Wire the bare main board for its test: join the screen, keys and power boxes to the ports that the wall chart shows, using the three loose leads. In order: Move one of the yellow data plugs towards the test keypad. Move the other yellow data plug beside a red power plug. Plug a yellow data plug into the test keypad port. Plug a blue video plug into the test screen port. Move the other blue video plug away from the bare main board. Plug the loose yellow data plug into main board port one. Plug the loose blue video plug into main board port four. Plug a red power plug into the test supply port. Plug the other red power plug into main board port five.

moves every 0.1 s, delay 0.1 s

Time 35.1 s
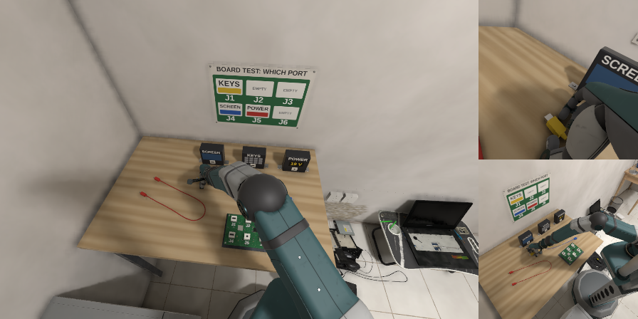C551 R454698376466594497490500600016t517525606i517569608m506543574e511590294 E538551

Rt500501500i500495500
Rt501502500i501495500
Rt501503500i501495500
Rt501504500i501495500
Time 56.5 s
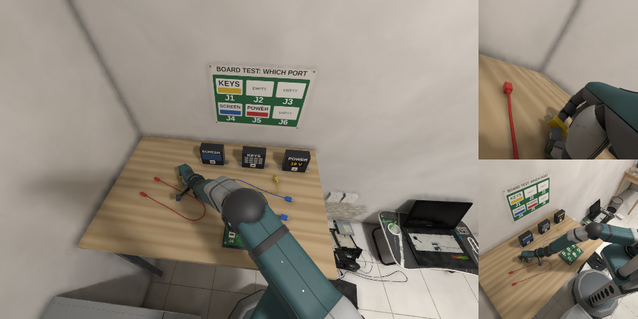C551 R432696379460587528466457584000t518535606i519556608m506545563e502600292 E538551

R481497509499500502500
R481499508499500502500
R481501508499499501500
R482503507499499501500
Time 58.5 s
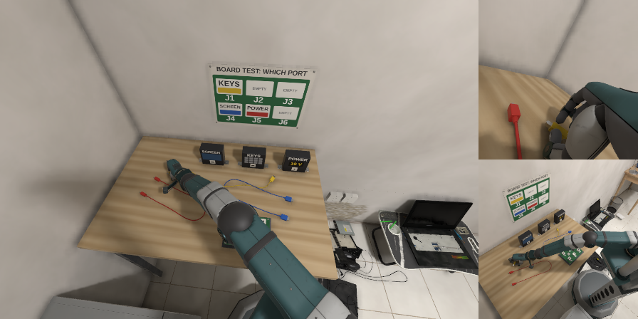C551 R417695386457587524466459585008t517531605i518564608m506544564e498616292 E538551

R502493500t499487500i500504500m500500506
R502486500t499491499m500500505
R501481500t500501501i500499500m500501504
R500486500t501505500
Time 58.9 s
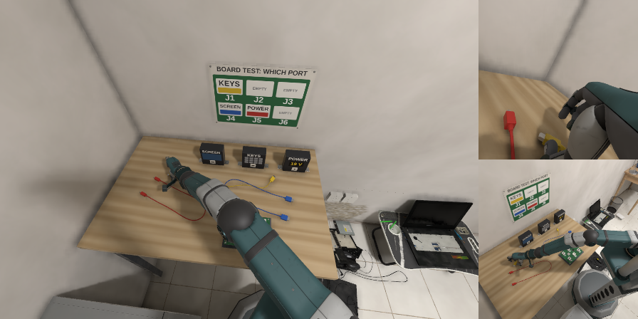C551 R417692386457587524466459585025t517518606i517571608m506543571e499612291 E538551

Rt500506500
hold
hold
R513497499502499497500
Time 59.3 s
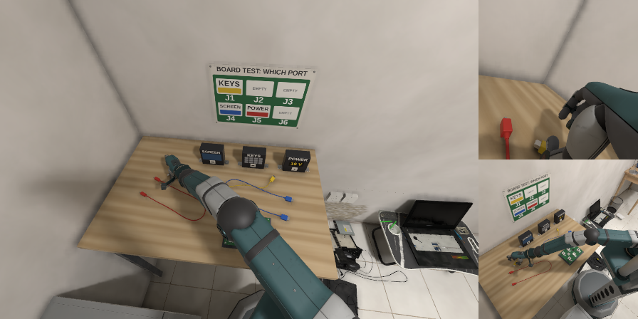C551 R417689386457587525466459585019t517523606i517570607m506544574e499609291 E538551

R528495498505498493500
R544493498507498489500
R554494498509497486500
R560495500509497485500
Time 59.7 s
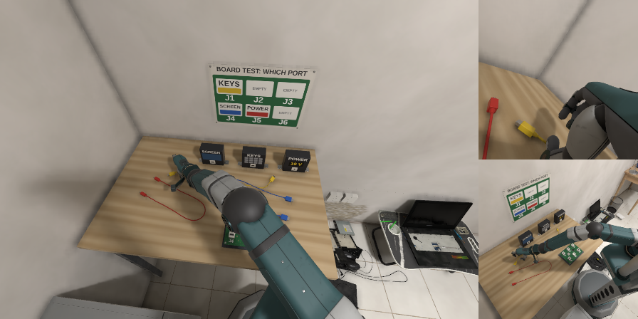C551 R431687385466589531459457580019t517524606i517570607m506544574e502599292 E538551

R561498503509498484500
R562499505508498484500
R562501505508499484500
R562501503508499483500
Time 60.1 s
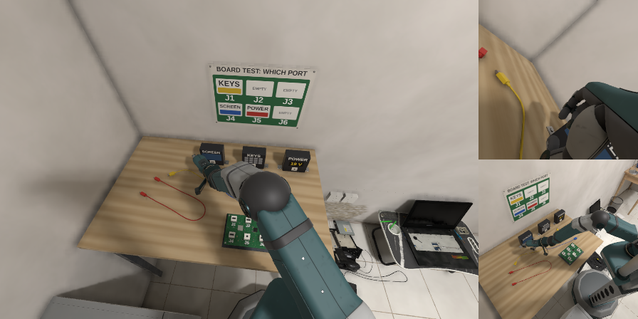C551 R458686387486589542447457573019t517524606i517570607m506544574e512587293 E538551

R563501501507498483500
R563501499506499482500
R563501497506498482500
R563501494506498482500
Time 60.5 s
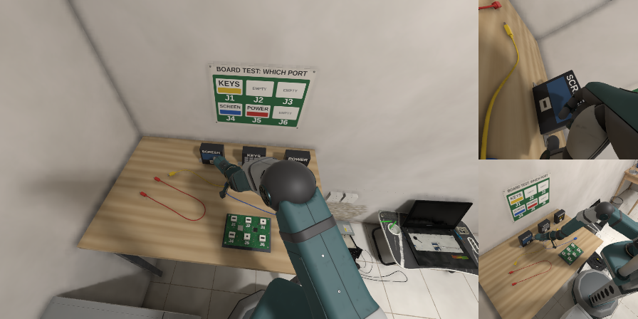C551 R485686386507585552435465567019t517524606i517570607m506544574e521579294 E538551

R562501491506498482500
R562501488505498481500
R562501486504498481500
R561501483504498480500
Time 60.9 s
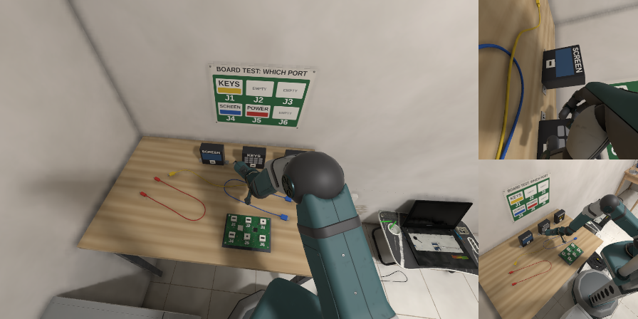C551 R511686382527576559425478563019t517524606i517570607m506544574e531573294 E538551

R559501481503498480500
R548501484502498484500
R535501488502499488500
R520501493
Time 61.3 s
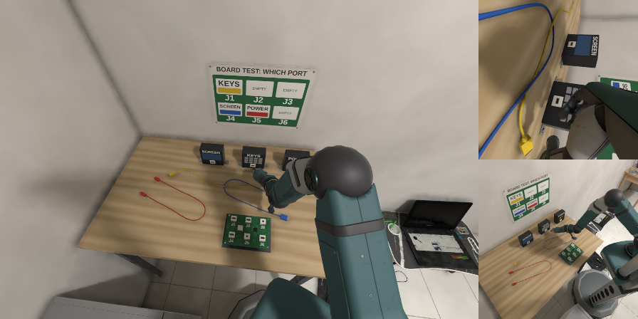C551 R533686374543564563420496559019t517524606i517570607m506544574e539569293 E538551

R508500498500500498500
hold
hold
R504505504
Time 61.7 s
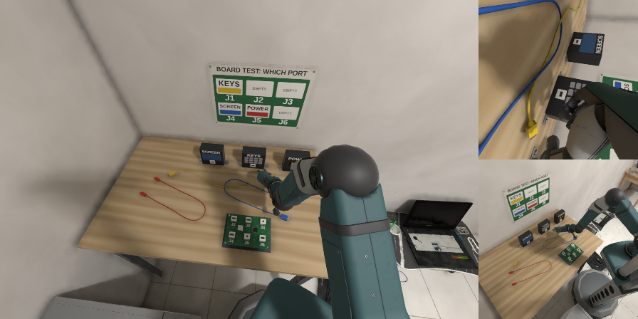C551 R536686373546562564419499559019t517524606i517570607m506544574e542568293 E538551

R506510508500501499500
R506514510
R506515509499501499500
R505514506
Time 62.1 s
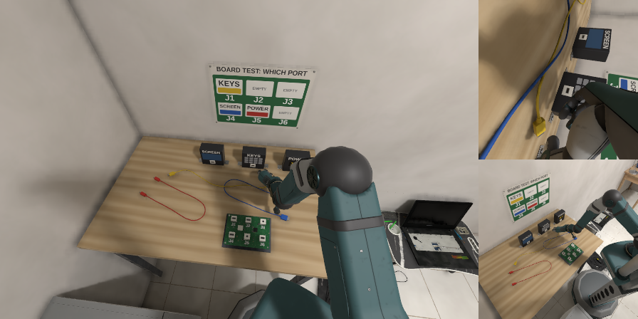C551 R539690376547562563420500560019t517524606i517570607m506544574e542572295 E538551

R502511503
R500509501
R500507501
hold
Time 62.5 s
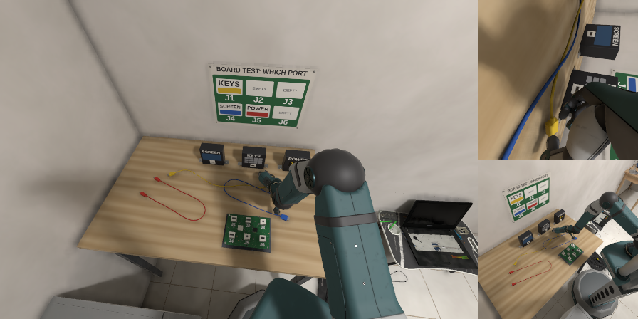C551 R540695378548562562420500561019t517524606i517570607m506544574e543577298 E538551

R500502500
Rt500503500i500495500
hold
Ri501495500
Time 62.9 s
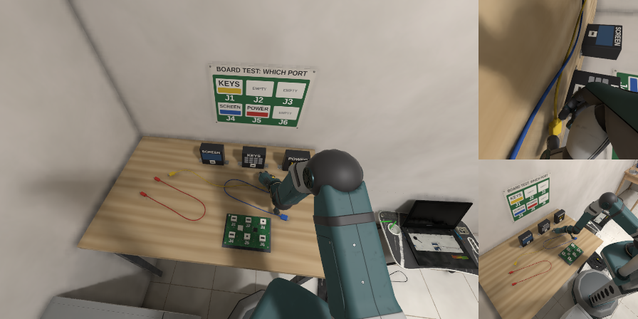C551 R540696378548562562420500561017t517524606i517569607m506544574e543578299 E538551

Rt501503500i501495500
Ri501495500
Rt501503500i500495500
Rt500503500i500495500
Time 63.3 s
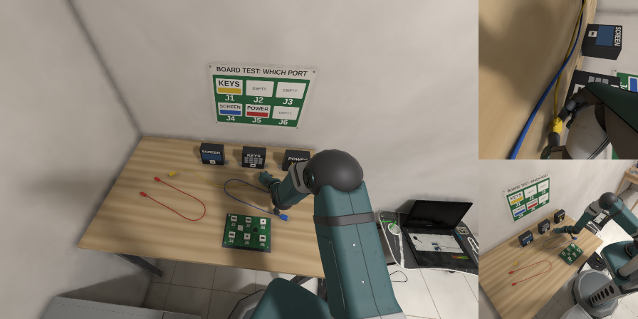C551 R540696378548562562420500561009t517529607i518562608m506544574e543578299 E538551

Rt500504500i500495500
Rt500500499i500499499
Rm500500498
hold
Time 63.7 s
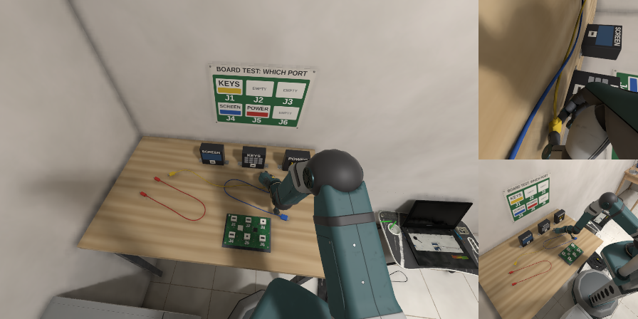C551 R540696378548562562420500561007t517530607i518560609m506544574e543578299 E538551

R501501499t500502500i500498500m500500497
R500502499i500498500
R500503500
R500503500
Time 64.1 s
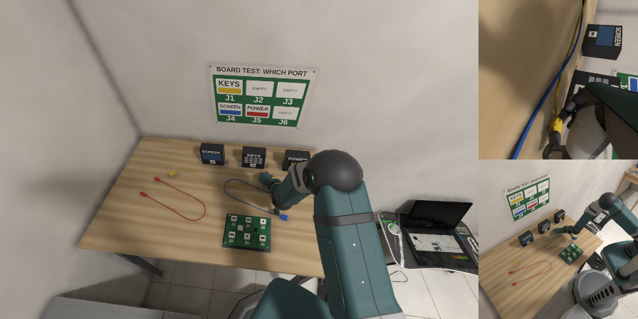C551 R540696378548562562420500561007t517531606i518560609m506544571e543578299 E538551

R501503500i501497498
R501504500t502500500
hold
hold
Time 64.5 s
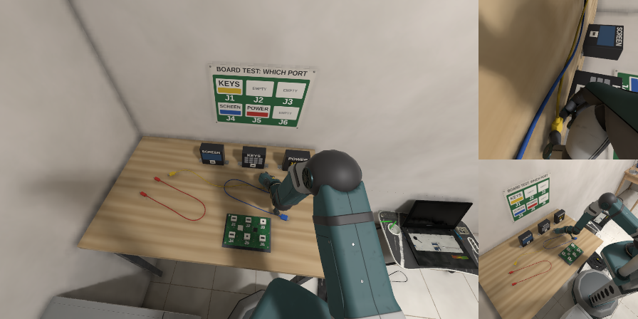C551 R540697378548562562420500561007t517531606i518561608m506544571e543578299 E538551

hold
hold
R500502500t501503499i501494498
R499503500501500500500t501508497i501490496m500500498
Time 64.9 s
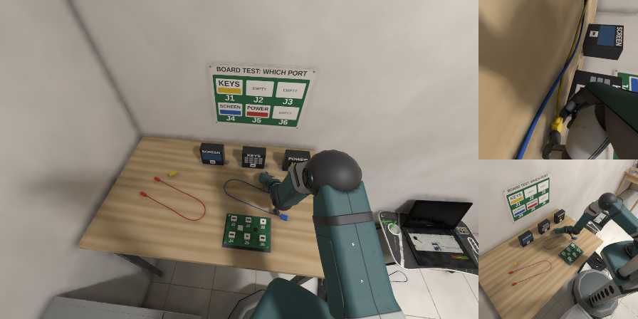C551 R540697378548562562420500561006t517531606i518560608m506544570e543579299 E538551

Rt502512495i503486493m500500497
Ri503487493m500500497
R500504498t502512494i501486492m500500497
Rt502513494i497488493m500500497
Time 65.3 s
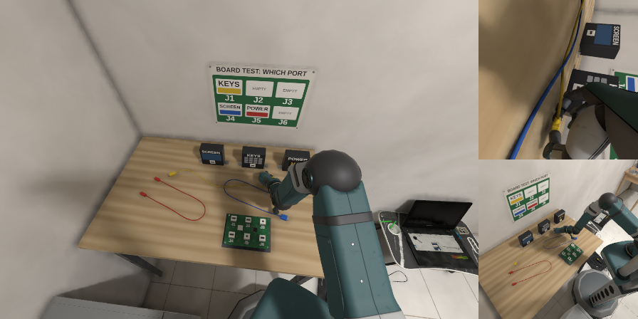C551 R539696379547561563421498561004t517532606i523558608m506544567e542579300 E538551

Ri500487493m500500497
hold
Rt501512493i500486492m500501498
hold
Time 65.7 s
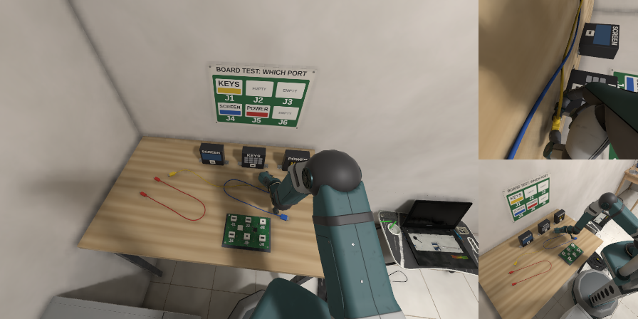C551 R539695379547561564421497561004t517532607i526558608m506544564e542578300 E538551

hold
hold
R501498498
R498487499498498498500
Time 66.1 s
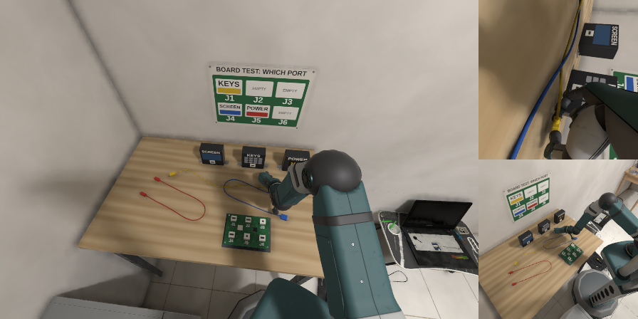C551 R539696379547562563421497561004t516532607i525558609m506545563e542578300 E538551

R485478504501496497500
R470476508503493497500t502508495i495491494
R459483511504491497500t502504497i494494496m500500499
R455490512504491498500
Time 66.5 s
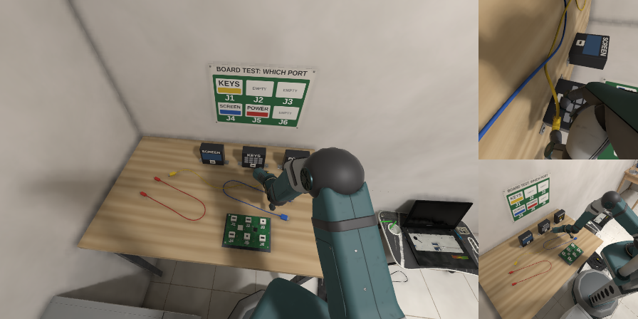C551 R530687381544559568416499555004t516533607i522559609m506545563e539573296 E538551

R461495509503492498500i499492496
R471497505502494499500i501491495
R483498502t499504497
hold
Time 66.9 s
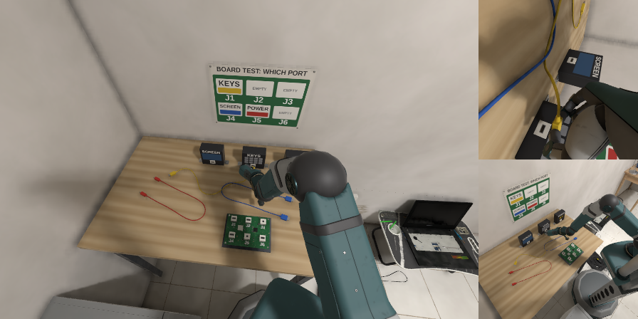C551 R515685384538555574411500546005t518533607i518560609m506545562e533574295 E538551

Rt499504498
hold
hold
hold
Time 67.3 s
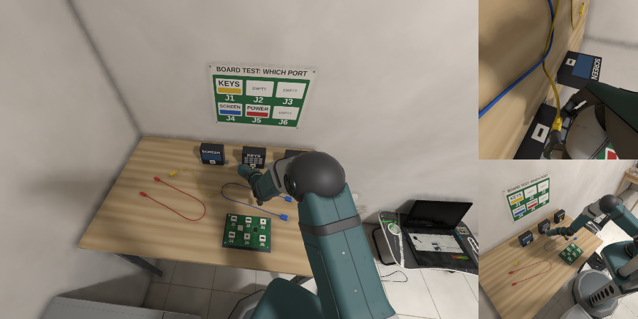C551 R515685385538555574411499546005t517532607i518560609m506545562e532574295 E538551

hold
hold
hold
R500505501501500499500
R501511502501499498500
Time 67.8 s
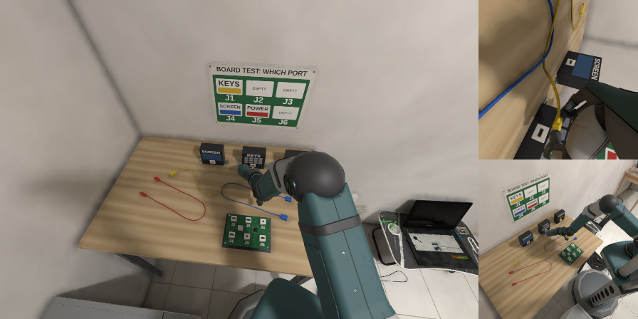C551 R515685384538555574411499546005t517532607i519560609m506545562e532574295 E538551

R501516503500499497500
R501517505500499497500
R502512507
R502506509
